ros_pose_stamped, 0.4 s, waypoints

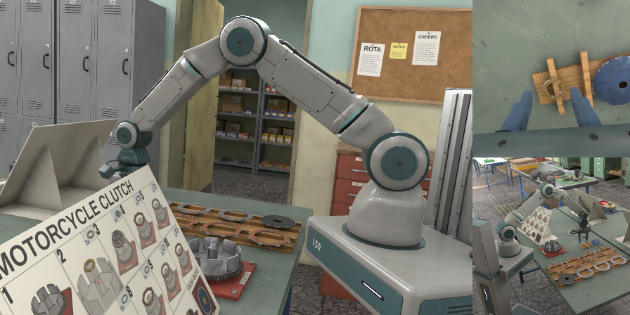R 549 -327 60, 0 0 -100, 77 -64 0, 50. Base. Camera 604 668 415, -30 -94 -17, -95 29 8
pose: {position: {x: 0.5493, y: -0.3269, z: 0.0599}, orientation: {x: -0.906, y: -0.423, z: 0.000, w: 0.001}}
gripper: {position: 0.0505}
base: {forward: 0.0000, left: 0.0000, turn_left: 0.000}

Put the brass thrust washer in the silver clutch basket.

pose: {position: {x: 0.5492, y: -0.3329, z: 0.0277}, orientation: {x: -0.907, y: -0.422, z: -0.001, w: 0.000}}
base: {forward: 0.0000, left: 0.0000, turn_left: -0.001}
